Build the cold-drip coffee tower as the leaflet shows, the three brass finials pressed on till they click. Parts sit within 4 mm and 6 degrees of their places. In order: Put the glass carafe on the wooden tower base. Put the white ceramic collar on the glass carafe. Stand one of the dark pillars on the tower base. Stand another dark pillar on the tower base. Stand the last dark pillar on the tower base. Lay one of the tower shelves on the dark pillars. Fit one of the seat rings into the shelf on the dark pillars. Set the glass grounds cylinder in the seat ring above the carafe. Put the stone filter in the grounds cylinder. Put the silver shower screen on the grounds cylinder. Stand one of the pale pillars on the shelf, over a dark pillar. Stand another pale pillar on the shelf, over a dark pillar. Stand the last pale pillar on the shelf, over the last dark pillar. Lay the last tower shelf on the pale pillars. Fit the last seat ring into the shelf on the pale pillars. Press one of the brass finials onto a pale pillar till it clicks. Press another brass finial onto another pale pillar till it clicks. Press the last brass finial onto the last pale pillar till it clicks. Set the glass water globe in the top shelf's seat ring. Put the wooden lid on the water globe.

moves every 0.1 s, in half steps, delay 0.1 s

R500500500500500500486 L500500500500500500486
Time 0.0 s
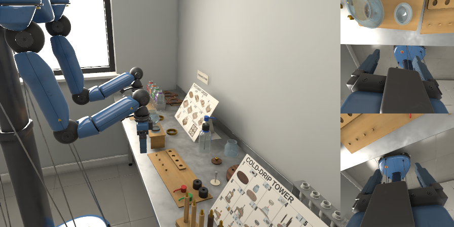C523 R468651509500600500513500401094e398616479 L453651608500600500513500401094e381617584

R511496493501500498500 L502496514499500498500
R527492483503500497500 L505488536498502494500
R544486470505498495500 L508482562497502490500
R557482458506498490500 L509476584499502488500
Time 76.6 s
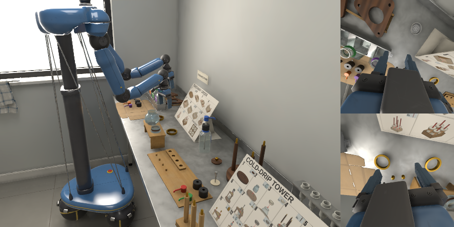C523 R494673689507600505557500418094e426637643 L505658750518598509555497417048e420627736

hold
hold
hold
hold
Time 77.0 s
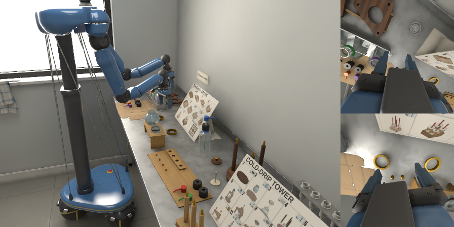C523 R495673688507600505557500418094e426637643 L505657749518598509555498417048e420627735

hold
hold
hold
R489512515500494500500 L504510514500492500500
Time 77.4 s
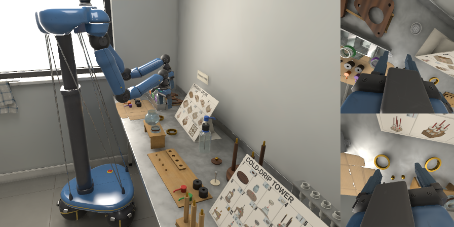C523 R495673688507600505557500418094e426637643 L505657750518598509555498417048e420627736

R477528533500488500500 L508524531500484500500
R467542548500484500500 L509536549500476500500
R459552556500480500500 L508544562501472502500
R454562553500480500500 L506550564501468502500
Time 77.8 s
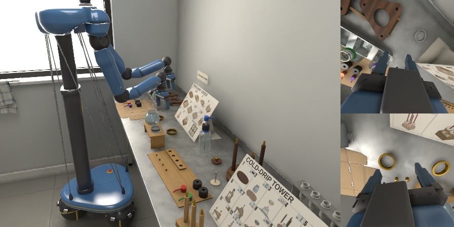C523 R489680696507600505565500424094e424637644 L506664758516598512567498425048e420626738

R458564544500484500500 L503552567502466499500
R470556526502490499500 L497552567502468499500
R483544513502494499500 L492550566502468499500
R493524504 L488552567502466499500
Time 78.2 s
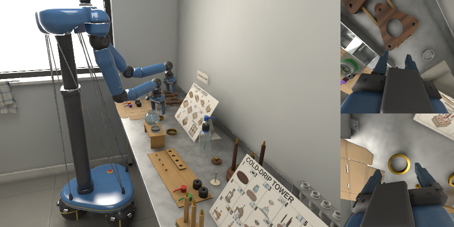C523 R481694704506600506573500432094e421638645 L507676773511598516583499444048e423624743

L485556568502468499500
R500500500 L480554565502468499500
L476548560502470499500
L477538545502476499500
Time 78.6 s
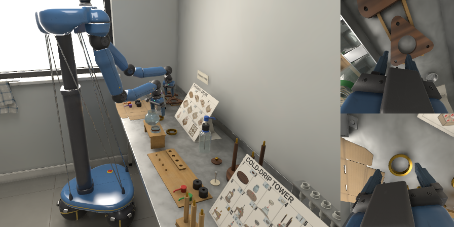C523 R481696705506600506573500432094e420638645 L503688787507598519594500467048e424622749

L483526531502484499500
L492512517500492500500
hold
L500500500
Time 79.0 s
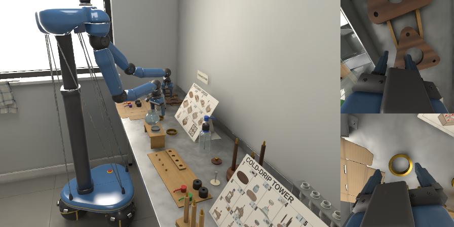C523 R481696705506600506573500432094e420638645 L500693793505598520597500477048e424620752

hold
hold
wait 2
R501500502
hold
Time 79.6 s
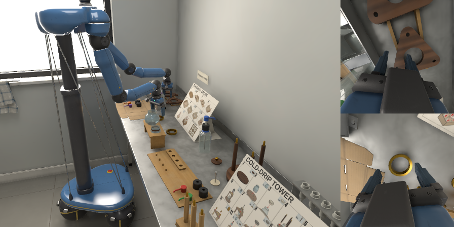C523 R481696705506600506573500432094e420638645 L500693793505598520597500477048e425620752

hold
hold
R507518494 L509508496
R514534490 L518518491502502499500
R511536493501502502500 L516526492
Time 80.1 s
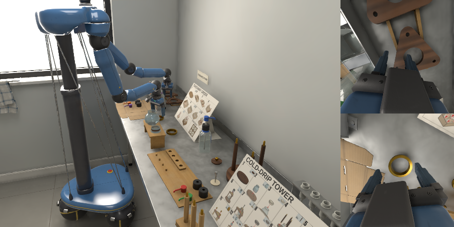C523 R482697705506600506573500432094e421638645 L501694793505598520597500477048e426619752

R503528497 L509530496500502500500
R500516500500500500500 L501526498
L500516500
L498508501
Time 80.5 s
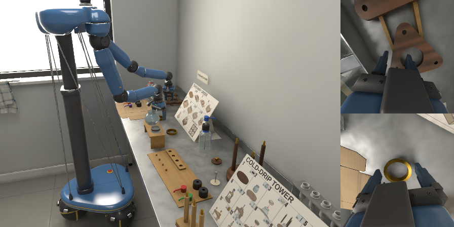C523 R483704704505600507573501432094e422637645 L503700792505598521597500476048e430616753

hold
hold
R500500500500500500460
R500500500500500500460
R500500500500500500460 L500500500
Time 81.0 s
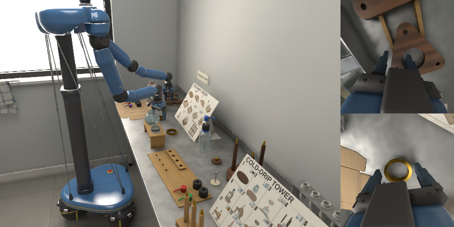C523 R483704704506600507573500432094e422637645 L503701792505598521597500476048e430615753

hold
R500500500500500500460
R500500500500500500490
R500500500500500500490 L500500500500500500460
R500500500500500500490 L500500500500500500460
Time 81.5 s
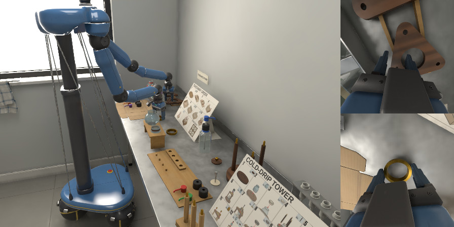C523 R483704704506600506573500432075e422637645 L503701792505598521597500476048e430615753

L500500500500500500460
hold
L500500500500500500467
hold
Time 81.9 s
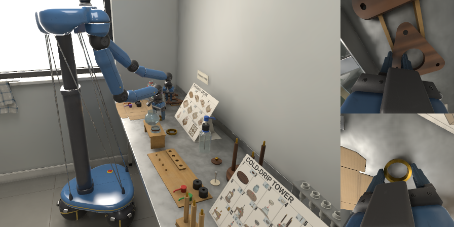C523 R483704704506600506573500432075e422637645 L503701792505598520597500476027e431615753

hold
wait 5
R499480498 L502476499
R501456498 L506452498
R507434496503502497500 L512430491501506498500
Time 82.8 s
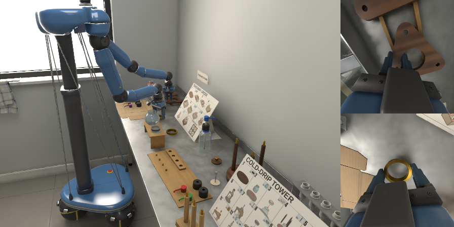C523 R483701704506600507573500432075e422637645 L504698792505598520597500475027e430616753

R513420493505506495500 L517414479501512496500
R513412486505508495500 L519406468501518496500
R511410481505508495500 L515408461501524496500
R507412478506508492500 L511412456502528493500
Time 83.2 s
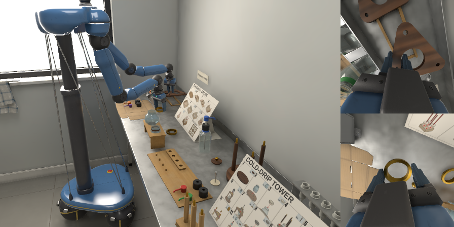C523 R486683701510599510570500429075e421638644 L507679787510597520594497465027e426620749

R504414474506508492500 L506414451502528493500
R499418471505506495500 L497416447500530494500
R494424470505506495500 L490418445502532493500
R493440475505506495500 L483422442502534493500
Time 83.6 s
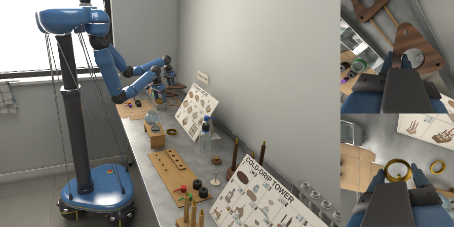C523 R486664696516598514566500425075e420638641 L507660776520596518583493444027e422624745

R495460481503504495500 L477426442502534493500
R497478490 L469430444504532493500
L466436449504530493500
L469450460503524495500
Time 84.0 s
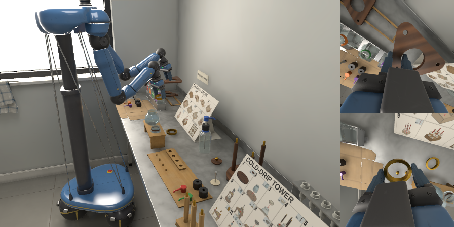C523 R485657692519597515564500423075e419639640 L502644763530594515566491425027e417628740

R500500500 L476468471501516498500
L488484485501508498500
hold
hold
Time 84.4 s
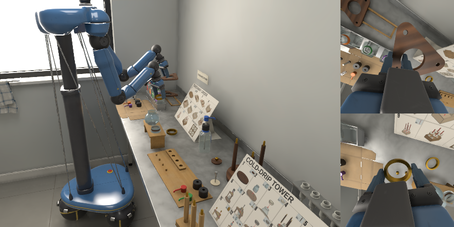C523 R485657692519597515564500423075e419639640 L497638758534593513557491418027e414630738

hold
hold
L498498501
B500499500
B500496500
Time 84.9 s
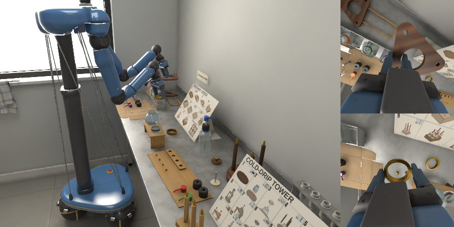C523 R485657692519597515564500423075e419639640 L497638758534593513557491418027e414630738

B500491500
B500486500
B500481500
B500476500
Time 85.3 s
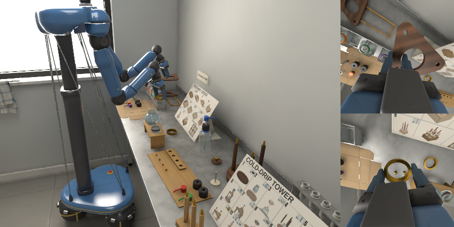C523 R486657688519597515564499423075e420639637 L498638754534593513557491419027e415630735

B500472500
B500469500
B500465500
B500461500
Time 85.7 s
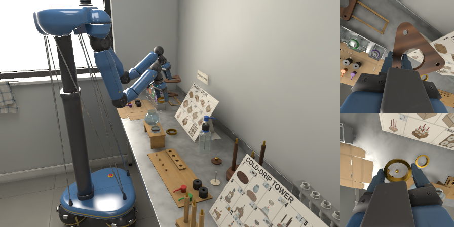C523 R490657675519597515564500423075e424639625 L502638741534593513557491418027e418630723

B501457499
B501453499
B500450500
B500447500
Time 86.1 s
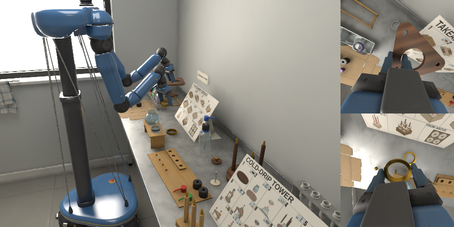C523 R497657656519597515564500423075e430639607 L509638722534593513557491418027e424630705

B500445500
B500442500
B500440499
B500439499
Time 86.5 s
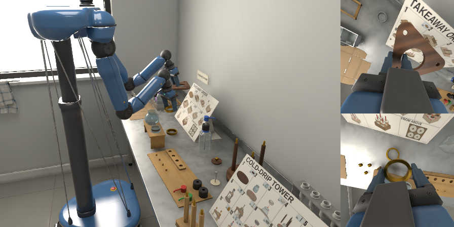C523 R504657632519597515564500423075e437639584 L516638698534593513557491418027e432630682

B501438500
B501436500
B500435499
B500435499
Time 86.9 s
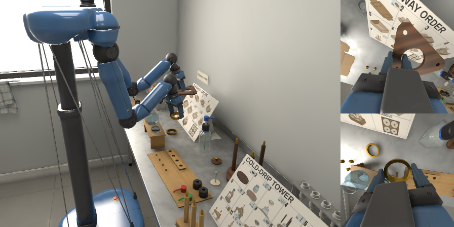C523 R512657605519597515564500423075e445639557 L525638671534593513557491418027e440630655

B500435500
B500435500
B500436500
B501437499
